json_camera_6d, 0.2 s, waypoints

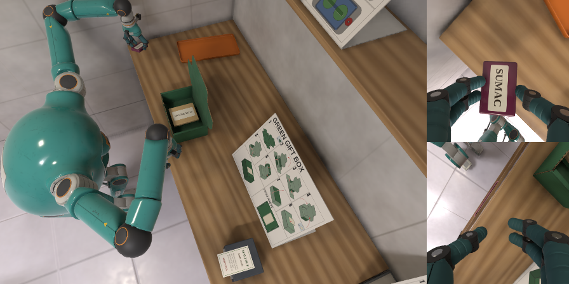R -159 66 1061, 3 37 93, 50 -81 31, 29, tips 0 -23 145, 12 22 146, -12 23 147. L -367 -475 1371, 3 35 93, 90 39 -17, 42, tips 0 32 145, 12 -25 146, -12 -30 147. Base. Camera 1979, 3 -47 -88
{"right": {"position": [-0.159, 0.066, 1.061], "rotation": [-0.866, -0.452, 0.214, 0.499, -0.811, 0.306], "gripper": 0.029, "thumb": [0.000, -0.023, 0.145], "index": [0.012, 0.022, 0.146], "middle": [-0.012, 0.023, 0.147]}, "left": {"position": [-0.367, -0.475, 1.371], "rotation": [0.425, -0.851, 0.309, 0.905, 0.388, -0.175], "gripper": 0.042, "thumb": [0.000, 0.032, 0.145], "index": [0.012, -0.025, 0.146], "middle": [-0.012, -0.030, 0.147]}, "base": [0.000, 0.000, 0.000]}

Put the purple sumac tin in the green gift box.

{"right": {"position": [-0.159, 0.066, 1.061], "rotation": [-0.866, -0.452, 0.214, 0.499, -0.811, 0.305], "gripper": 0.029, "thumb": [0.000, -0.024, 0.145], "index": [0.012, 0.022, 0.147], "middle": [-0.012, 0.022, 0.146]}, "left": {"position": [-0.367, -0.475, 1.372], "rotation": [0.425, -0.851, 0.310, 0.905, 0.389, -0.173], "gripper": 0.027, "thumb": [0.000, 0.016, 0.141], "index": [0.012, -0.016, 0.144], "middle": [-0.012, -0.014, 0.143]}, "base": [-0.013, -0.015, 0.057]}
